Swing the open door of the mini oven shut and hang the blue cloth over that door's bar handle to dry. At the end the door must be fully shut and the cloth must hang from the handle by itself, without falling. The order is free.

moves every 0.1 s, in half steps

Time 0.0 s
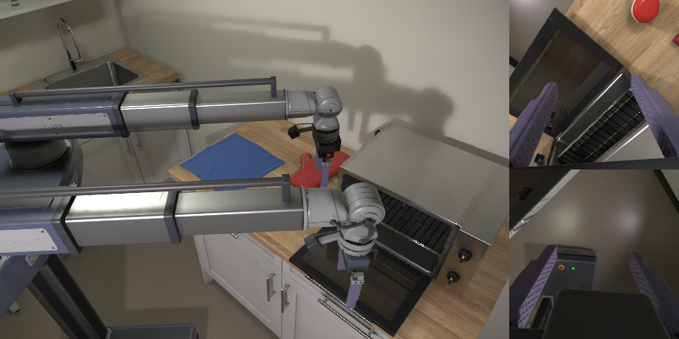C541 R539678353500600500501500400080e513615353 L538678438500600500499500600080e512615438

R497498499500500500460 L497498499
R498498501501498497460 L488498511501502502500
R501498504502496496460 L473496528506508506500
R502496506504492492500 L451496553511514509500
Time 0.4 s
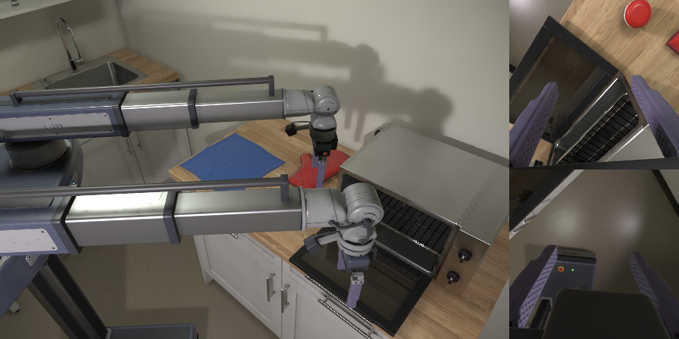C541 R539678353502600501503501400077e513615353 L534678442497600503503497600080e511615439

R503496508505488489500 L434494574515518514500
R504494509505488487460 L425492585516520516500
R505494511505488487460 L425490589517522518500
R505494511505486487460 L426488591517522518500
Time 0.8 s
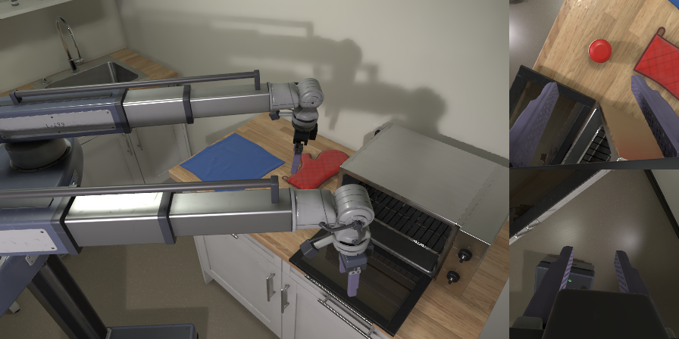C541 R540678355511599505513504401041e509615352 L519677461487598516519487597080e503615447

R505494511505486487460 L427486593517522518500
R503492512505486487464 L429482592517522518500
R502492513505488487500 L432480592520522518500
R502490513505488487500 L436478594520522518500
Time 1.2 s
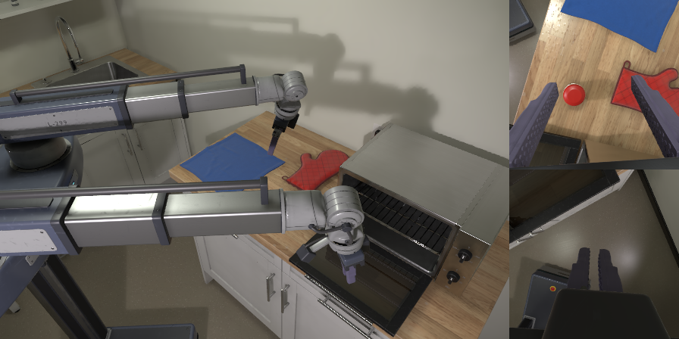C541 R541676358519598510523506403005e505615352 L505673481479593531537478591080e494615457

R502490513507486488500 L437476596518522517500
R499490513507486488500 L440474596518522517500
R500488514505486487500 L441472595518524519500
R500488514505488487500 L444468596518524519500
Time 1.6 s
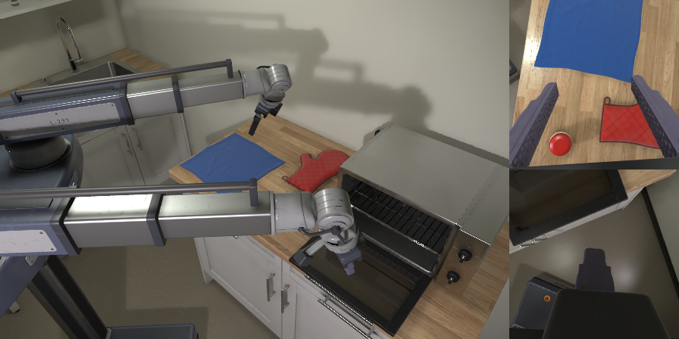C541 R542675361527595517534507406000e500615351 L493668502474585546555473579080e485615466

R500488514505488487500 L445466597520524518500
R498486516505486487500 L448464598520524518500
R497486517505486487500 L449462600520524518500
R497486517507486488500 L454460599520524518500
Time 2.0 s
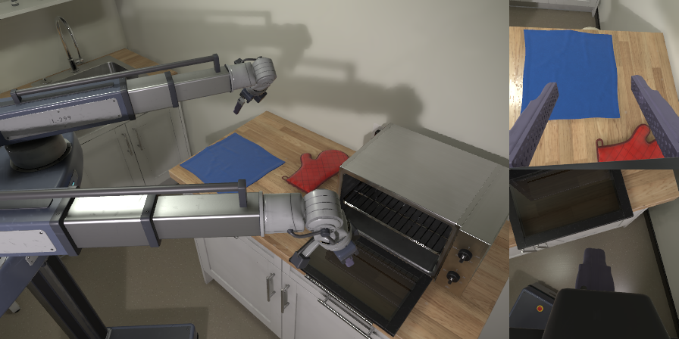C541 R542672365534591523543507410000e496615350 L482662523473574562571472565080e476615476

R496484515507488488500 L457458597521524520500
R496484515507488486500 L458454599521526520500
R494482516505486487500 L462454598521526520500
R492482517505486487500 L464452597521526520500
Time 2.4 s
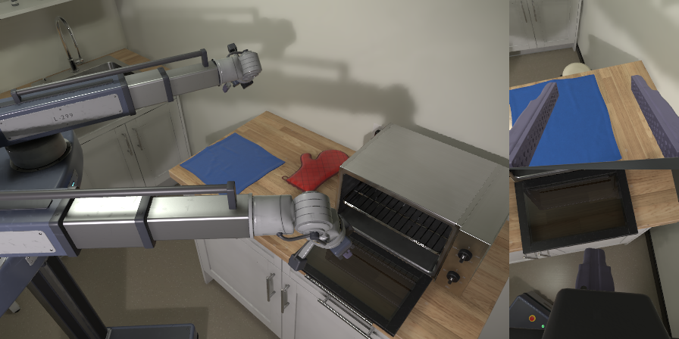C541 R541669368540586531553506415000e492615349 L474653545477560576585475546080e467615485

R492482517505486487500 L467450595521526520500
R492482517507486488500 L472450591521528520500
R492482517507488488500 L476450589521528520500
R491480518505488487500 L479450587522526519500
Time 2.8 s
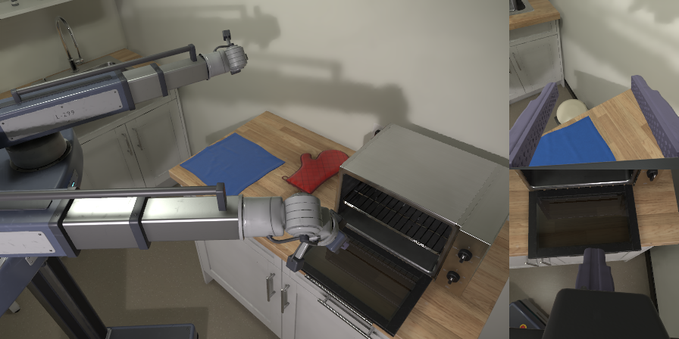C541 R540666372544581538561504421000e488615349 L469643565485545588596483524080e458615496

R489480519505486487500 L481450583522526519500
R488480518507486488500 L483450579521526520500
R487480516507486488500 L487452574521526520500
R488482515505488489500 L491458562518524517500
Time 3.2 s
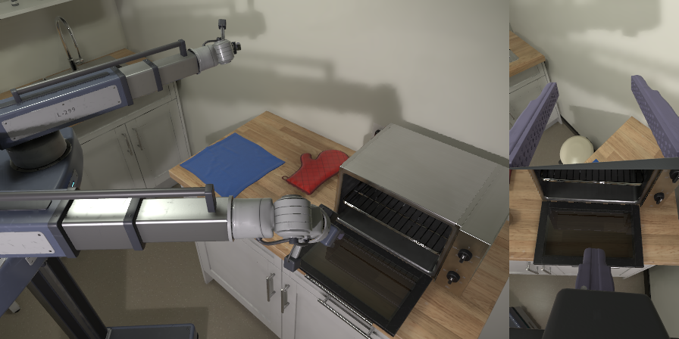C541 R538662376547575546569501428000e484615348 L467634582497530595600495504080e449615506

R491484511503492491500 L494466548515518514500
R494488506503496493500 L496478527510512508500
L498488508
hold
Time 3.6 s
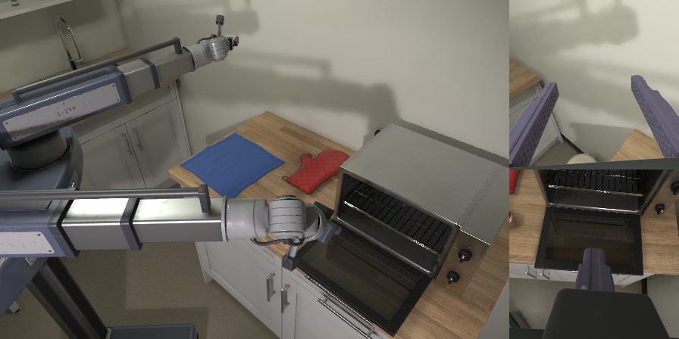C541 R537661378549573549571500430000e481615348 L466631587503524597600500497080e444615510

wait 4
L499496498
hold
hold
hold
R497500499 L499500498
R497504499e501506497 L499504498e502506499
R499512498e501514497 L499510498e502514499
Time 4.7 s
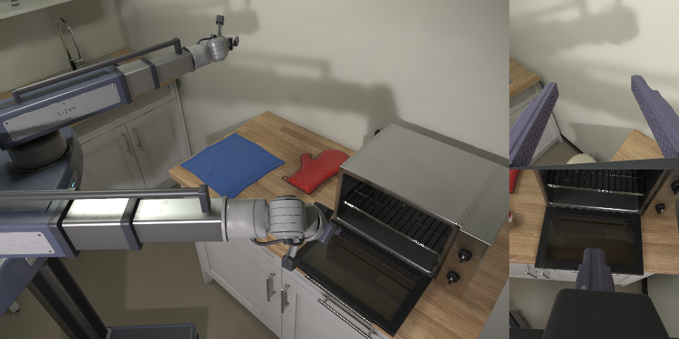C541 R537661378548573548571500430000e481616348 L466631587503524597600500497080e444616510

R501520497e502522496 L499518498e500522500
R499526498e502528499 L499524498e500528500
R499532498e501534497 L499532498e501534502
R499538498e502540499 L499538498e501540502
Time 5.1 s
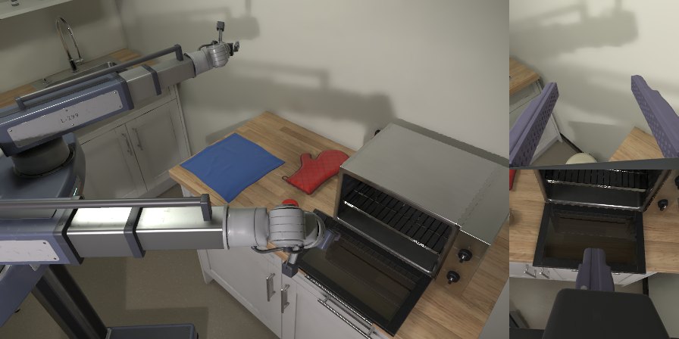C541 R537667378548573549571500430000e481621348 L466637586503524597600500497080e444621510

R499544498e503542501 L499544498e501542502
R499550498e504544502 L499548498e501544502
R500556500e507546503 L499554498e502546503
R500552500e506544501 L500552500e502544503
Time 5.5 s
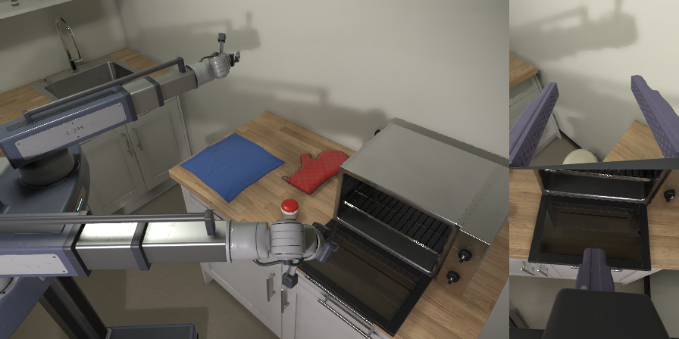C541 R537677378548574548571500430000e482631348 L466647586503525597600500497080e444631510

R499552498e503544501 L500550500e501544502
R499550498e502544499 L499546498e501544502
R499550498e503544501 L499548498e500544500
R499550498e502544499 L499548498e500544500
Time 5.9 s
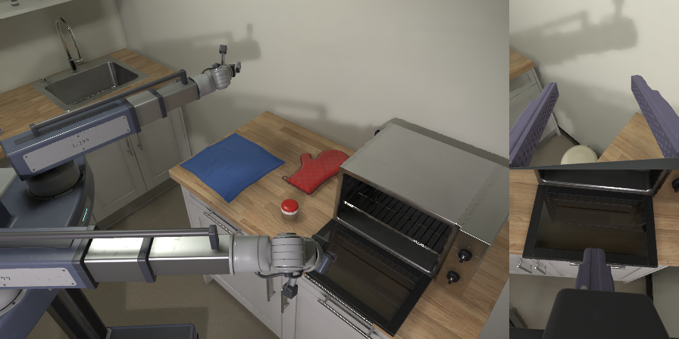C541 R537687378548574548571500430000e482641348 L466657587503526597600500497080e444641510

R499548498e502544499 L499546498e500544500
R499548498e502544499 L499544498e500544500
R499548498e502544499 L499546498e500544500
R499550498e503544501 L499548498e501544502
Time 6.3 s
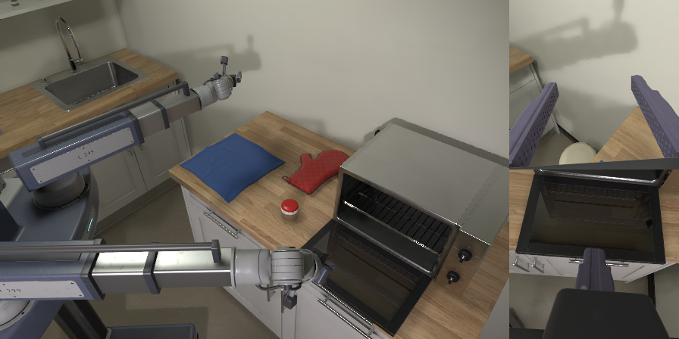C541 R537697378548574548571500430000e482651348 L466667587503526597600500497080e444651510

R499550498e503544501 L499548498e501544502
R500550500e503544501 L499548498e501544502
R500550500e503544501 L499548498e501544502
R499552498e503544501 L499548498e501544502
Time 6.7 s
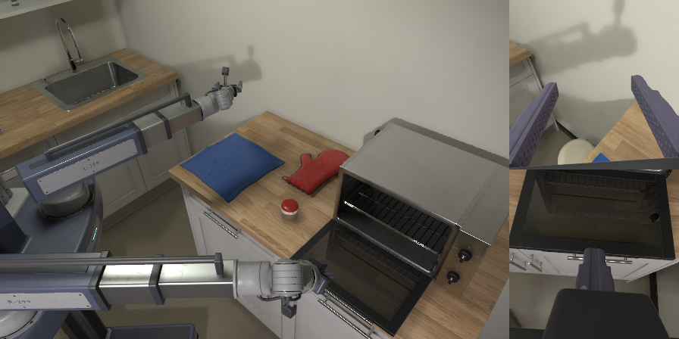C541 R537707378548574548571500430000e482661348 L466677586503526597600500497080e444661510

R499548498e502544499 L500546500e501544502
R499548498e502544499 L500546500e501544502
R499550498e502544499 L499546498e501544502
R499550498e503544501 L499548498e500544500
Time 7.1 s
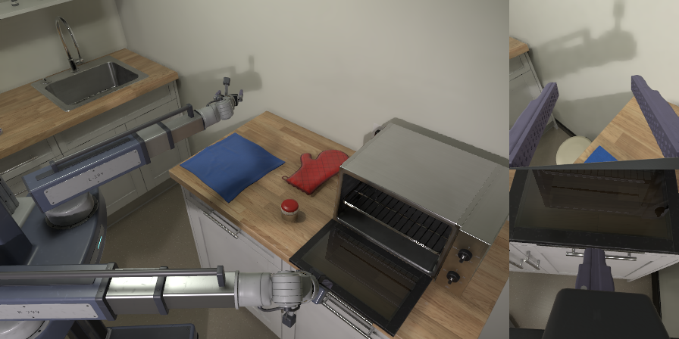C541 R537717378548574548571500430000e482671348 L466687587503526597600500497080e444671510

R500550500e503544501 L499548498e501544502
R500550500e503544501 L499548498e501544502
R499550498e502544499 L499546498e500544500
R497552499e502544499 L499548498e501544502
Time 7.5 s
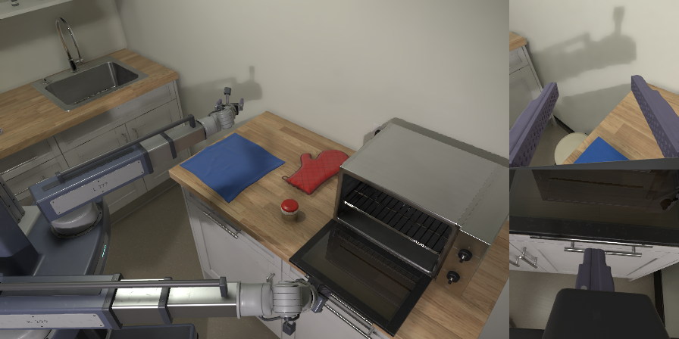C541 R537727378548574548571500430000e482681348 L466697586503526597600500497080e444681510

R499550498e502544499 L499548498e501544502
R500550500e503544501 L500548500e501544502
R499550498e502544499 L500548500e501544502
R499550498e502544499 L499546498e501544502
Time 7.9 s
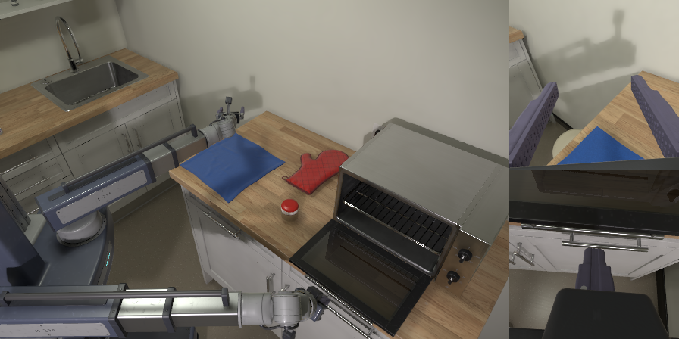C541 R537737378547574547571500430000e482691348 L466707587503526597600500497080e444691510

R499548498e502544499 L499546498e500544500
R500548500e502544499 L499546498e502544499
R500550500e502544499 L499546498e501544502
R499550498e503544501 L499548498e501544502
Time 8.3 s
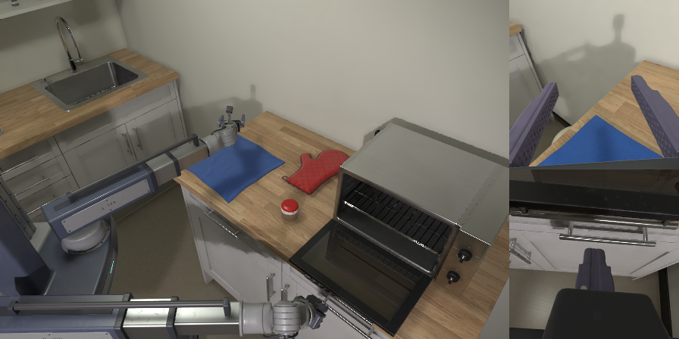C541 R537747378548574548571500430000e482701348 L466717586503526597600500497080e444701510

R499548498e502544499 L500546500e503544501
R499544498e501544497 L500542500e503544501
R500538500e498544494 L499536498e502544499
R500530500e499536496 L499528498503500501500e502536499
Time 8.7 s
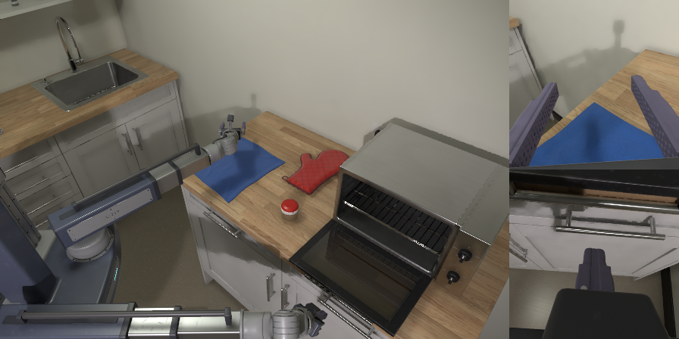C541 R537757378548573548571500430000e481711348 L466726587503525597600500497080e444711510

R499520498e501524497 L499518498e502524499
R499510498e502514499 L500510500e501514502
R499504498e502506499 L499504498e500506500
R500500500
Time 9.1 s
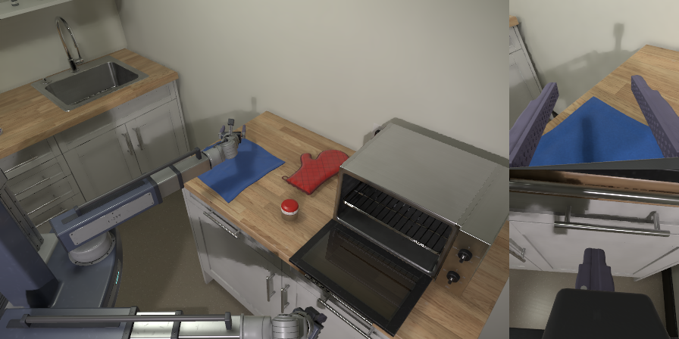C541 R537760378549573549571500430000e481714348 L466730587503524597600500497080e444714510

hold
hold
R501498502
R512498514503498501500
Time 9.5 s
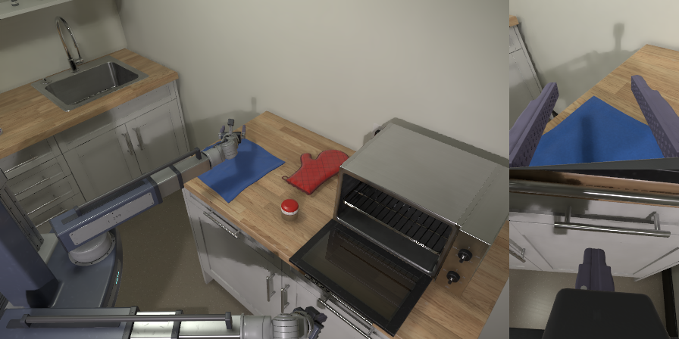C541 R537760378548573549571500430000e481714348 L466730586503524597600500497080e444714510

R525496526
R537496537502498499500 L500498500
R540496538
R534494532502500499500
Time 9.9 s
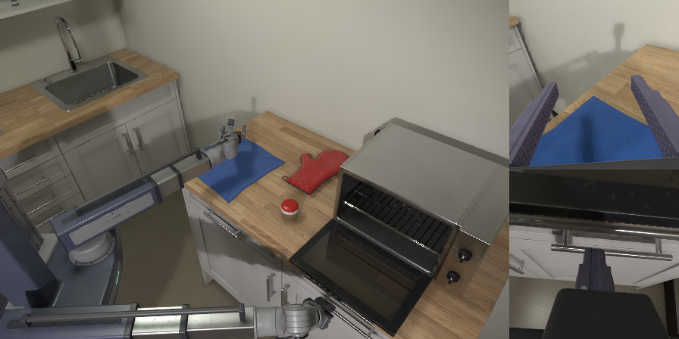C541 R545760386548572550572500431000e489714353 L466730587503524597600500497080e444714510

R520494523503500498500
R511486512506500494500
R506476506510500490500
R503460501518500483500
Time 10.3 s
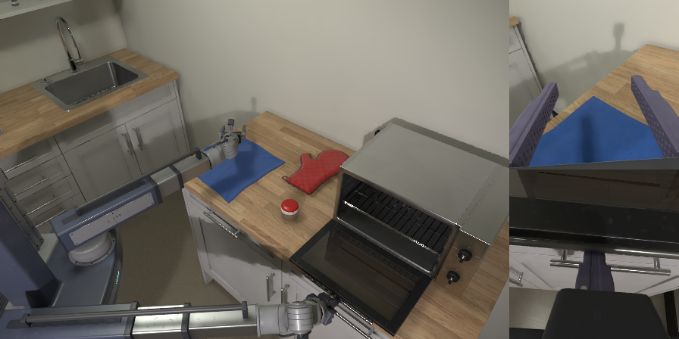C541 R547756388551567554572501431000e491714354 L466730587503524597600500497080e444714510

R505442504523500477500
R515432514526500475500
R525428526528500474500
R536426539528500474500
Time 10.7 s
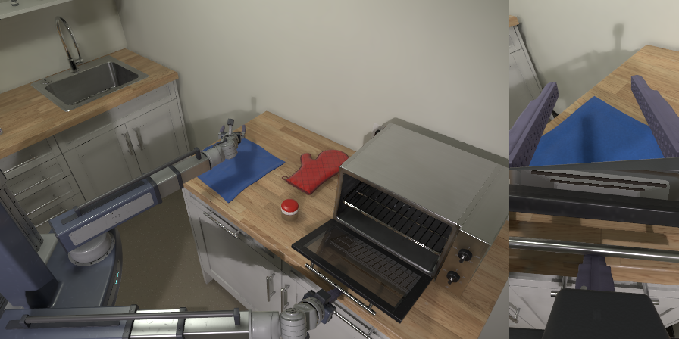C541 R550743391562545564572500431000e486714351 L466730586503524597600500497080e444714510

R539424544528500474500
R542418544528500474500
R540418541528500474500
R537416540528500474500
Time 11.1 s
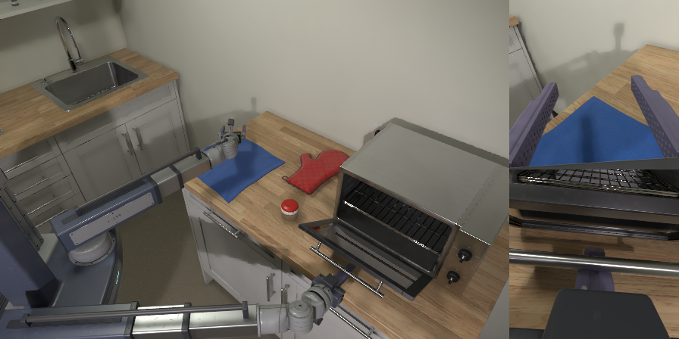C541 R559727400568519571572500431000e491714355 L466730587503524597600500497080e444714510

R537414540528500474500
R544418547526500475500
R551422555525500476500
R556432558523500480500
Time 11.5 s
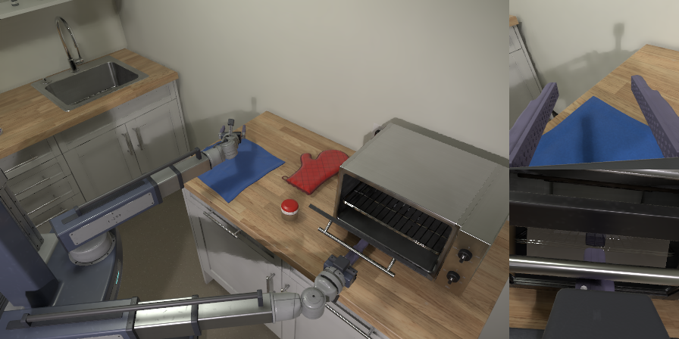C541 R569711411569494572572500431000e499714362 L466730586503524597600500497080e444714510

R556444558518500483500
R549460551511502488500
R539474544509500492500
R529484531
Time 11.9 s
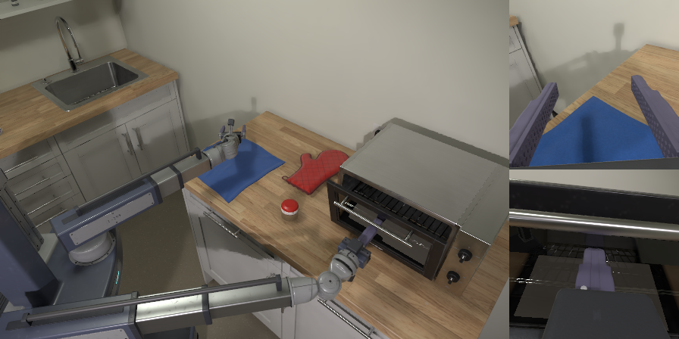C541 R580704421568483571572500431000e511714372 L466730587503524597600500497080e444714510

R522488526503500498500
R518492519
R516494516502500499500
R512494511
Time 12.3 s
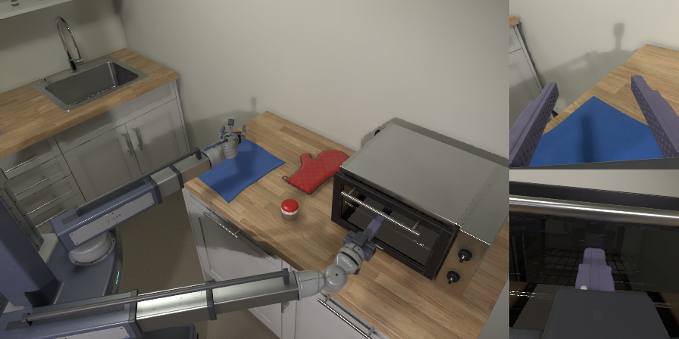C541 R584703426568481571572500431000e516714377 L466730587503524597600500497080e444714510

R508496509
R503496505
R501498502
hold
hold
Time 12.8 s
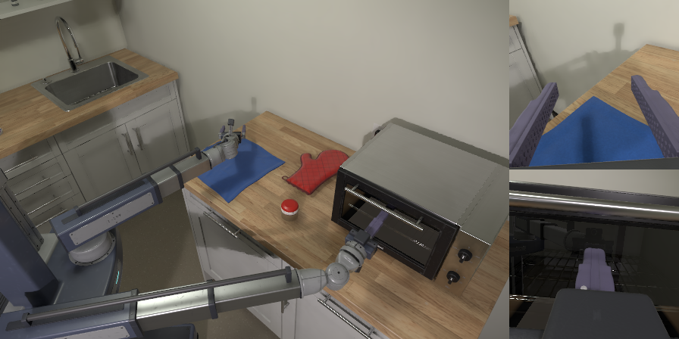C541 R585703427568481571572500431000e517714378 L466730587503524597600500497080e444714510

R484496484500500500540
R469496465500500500540
R453498445500498500540
R449502428498496501540
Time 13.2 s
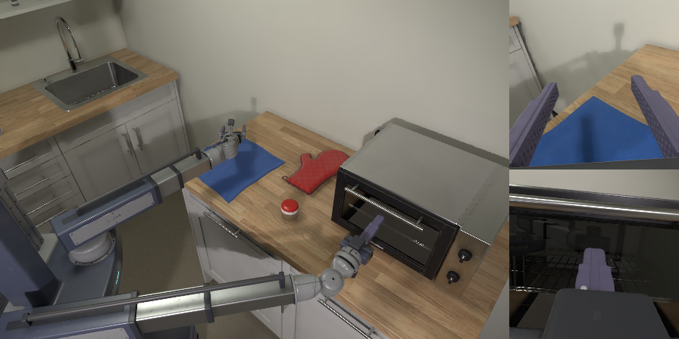C541 R579703420568481571572500431000e512714373 L466730587503524597600500497080e444714510

R467510416495490503540
R491516412493482504540
R512522410492478506535
R519526410490476507500
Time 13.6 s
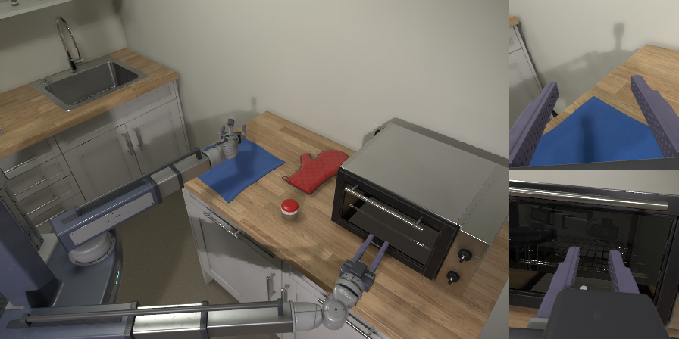C541 R576706402560487579579499439036e513714353 L466730587503524597600500497080e444714510

R520526412490476507500
R517524414490478507500
R512520429492482506500
R506514448493486504500
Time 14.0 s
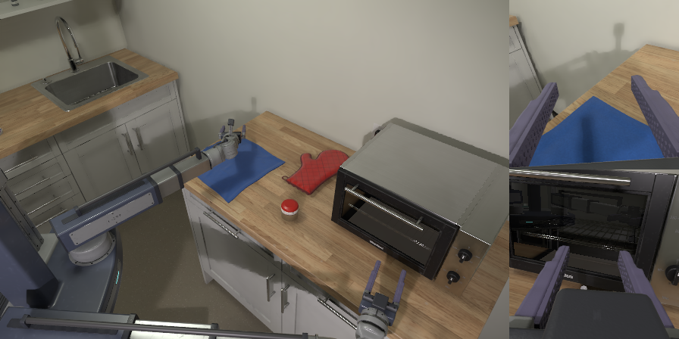C541 R579712385548495588588500452053e524714333 L466730586503524597600500497080e444714510

R502506474
R499500491
hold
hold
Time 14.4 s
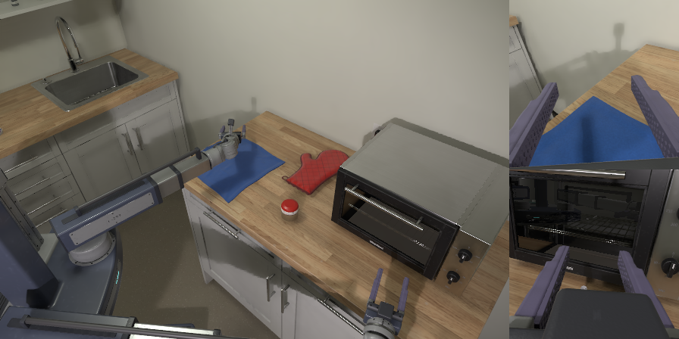C541 R579713381545497589589500455053e526714329 L466730586503524597600500497080e444714510

hold
R500490500e504492499 L499490498e500492500
R500478500e504480499 L497476499e500480500
R500462500e504466499 L497462499e500466500
R499448498e502458499 L497450499e500458500
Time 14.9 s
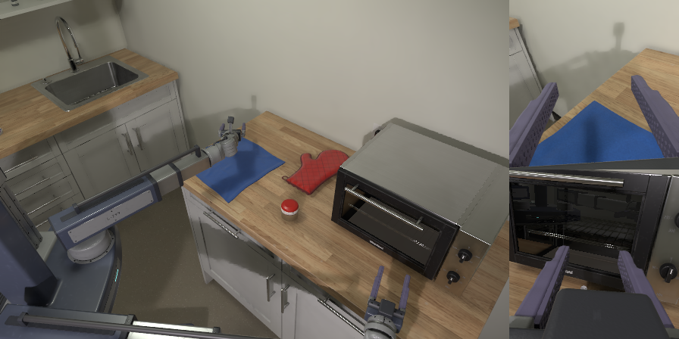C541 R579709381545497589589500455053e526710329 L466726586503524597600500497080e444710510

R499440498e502454499 L500440500e502454499
R497442499e502456499 L500442500e502456499
R497446499e502456499 L499444498e502456499
R499448498e502456499 L499446498e500456500
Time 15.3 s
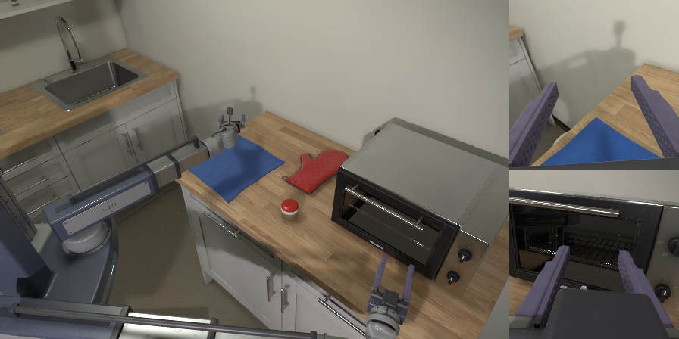C541 R579698382545495589589500455053e526700329 L466715587503522597600500497080e444700510

R499448498e504456499 L499448498e502456499
R499450498e503456501 L499450498e500456500
R500448500e503456501 L499448498e500456500
R500448500e503456501 L497448499e500456500
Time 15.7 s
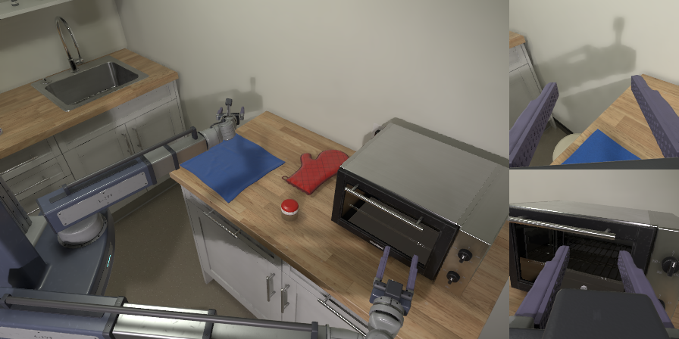C541 R579688381545496589589500455053e526690329 L466705586503523597600500497080e444690510

R497454499e502456499 L498452501e501456502
R497466499e502462499 L498466501e501462502
L499482498
hold
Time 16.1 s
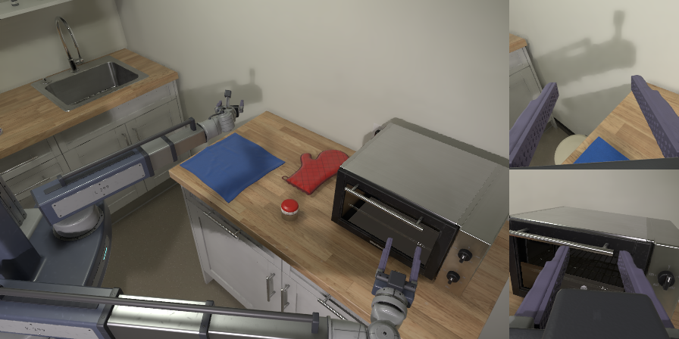C541 R579681382545497589589500455053e526683329 L466698587503524597600500497080e444683510

R499500498500498500500
R499496498
R499496498
L500498500500500500478
